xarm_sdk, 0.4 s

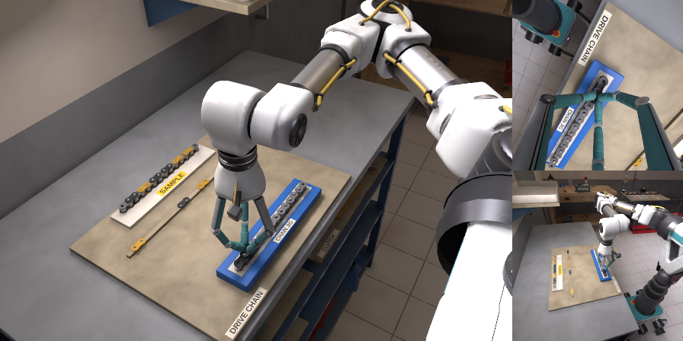R 417 -101 68, -1 0 -100, 100 0 -1, 5, tips 0 -10 200, 4 5 198, -8 7 200. Base. Camera 104 314 694, 43 -63 -65, -84 -54 -3
arm.set_servo_cartesian([416.6, -101.3, 67.8, -179.6, 0.1, 90.1])
arm.set_gripper_position(24)
arm.move_thumb(0.0, -9.9, 199.5)
arm.move_index(4.1, 4.8, 198.5)
arm.move_middle(-8.1, 6.6, 199.8)
base.move(0.0, 0.0, 0.0)

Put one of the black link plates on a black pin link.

arm.set_servo_cartesian([417.0, -101.6, 64.4, -179.7, 0.1, 90.1])
arm.set_gripper_position(0)
arm.move_thumb(0.0, -4.3, 198.0)
arm.move_index(2.2, 1.3, 197.2)
arm.move_middle(-3.6, 2.0, 197.7)
base.move(0.0, 0.1, 0.0)
